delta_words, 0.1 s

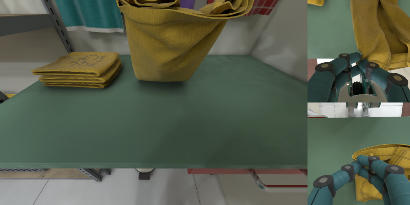R 96 -24 164, -8 100 -5, -100 -8 -2, 0, tips 0 -4 146, 12 5 146, -12 5 147. L -38 -26 165, 9 99 -5, 100 -9 1, 0, tips 0 8 145, 12 -5 147, -12 -1 146. Base. Head 0 42. Camera 1046, 0 67 74, 100 0 0

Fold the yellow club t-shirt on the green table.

R up 8 away 1t500523487i500485493m500481490 L up 8 away 1t500478489i500519490m500513493 B500500500 E499500
